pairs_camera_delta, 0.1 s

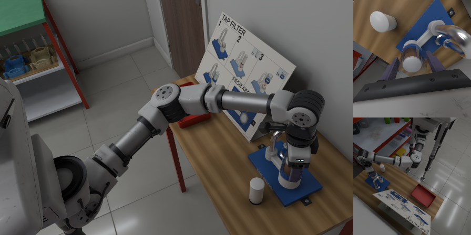R 317 131 811, 15 68 72, 19 -74 65, 70. Camera 840, -14 -68 -72

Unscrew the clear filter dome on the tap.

position x=+0 y=+0 z=+0 grip=-40
